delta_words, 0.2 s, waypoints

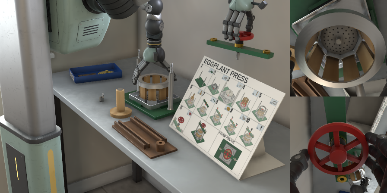R 340 417 1552, -1 100 0, -71 0 -71, 93, tips 0 -57 145, 23 48 146, 0 54 146, -23 50 147. L 36 669 1746, 0 100 -1, 100 0 10, 126, tips 0 87 138, 23 -82 141, 0 -83 141, -23 -83 142. Base. Camera 780, 0 39 92, 100 0 0

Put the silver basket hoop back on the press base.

R left 1 up 4 tipaway 0 close 15t500539496i500480499m500479499r500480499 L left 1 up 1 ccw 1t500500500i500499499m500499499r500498499 B500500500
